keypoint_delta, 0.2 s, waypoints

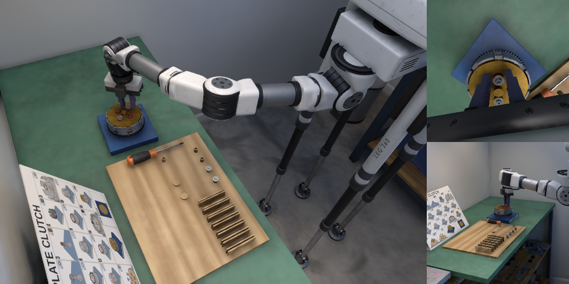R -238 828 807, 0 100 0, 99 0 -16, 26. Base. Camera 933, 5 78 62, 100 -7 0

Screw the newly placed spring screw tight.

R497500499503500478499500523 B500500500
